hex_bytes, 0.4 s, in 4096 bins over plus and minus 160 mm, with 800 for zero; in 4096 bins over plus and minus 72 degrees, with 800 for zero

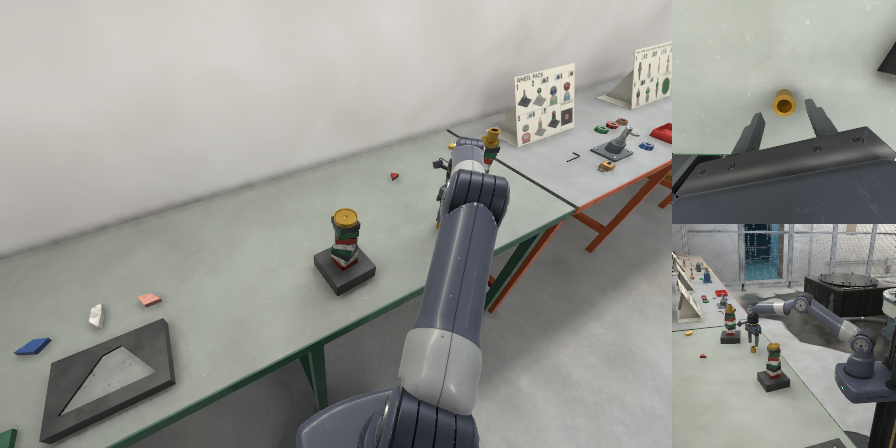R 352 638 690, 0 100 0, 70 0 72, 60. Base. Camera 705, 0 71 71, 100 0 0

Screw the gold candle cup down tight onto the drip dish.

7FF80396C80080080073C800800800
